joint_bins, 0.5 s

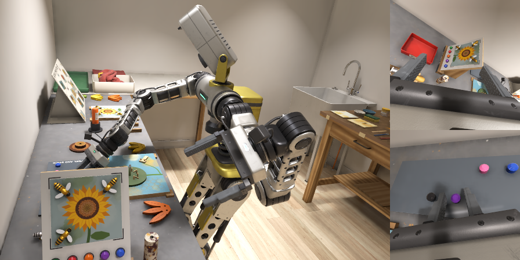R joints 72 3 -97 69 27 -50 -107, 598 96 27, 72 27 -64, 35 -94 -1, 36. L joints -8 65 80 90 -94 103 1, 300 618 352, 85 -10 -51, 14 -90 41, 110. Torso joints 432. Base. Camera 467 1085 660, -27 -88 -39, -96 25 12

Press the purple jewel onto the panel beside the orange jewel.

128 128 128 128 128 128 128 1 128 128 128 128 128 128 128 255 128 128 128 128
